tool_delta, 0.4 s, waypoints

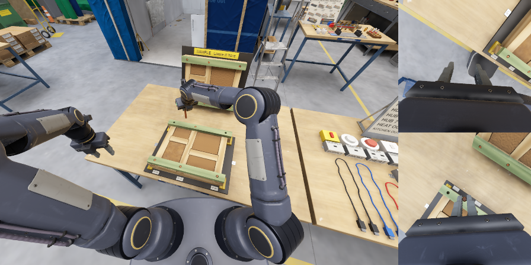R -81 547 594, -19 88 44, 91 0 41, 10. L -421 541 294, 0 100 0, 98 0 20, 51. Base. Head 0 53. Camera 773, 0 80 61, 100 0 0

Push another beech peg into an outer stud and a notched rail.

R523426530506501489495 L500500500 B500500500
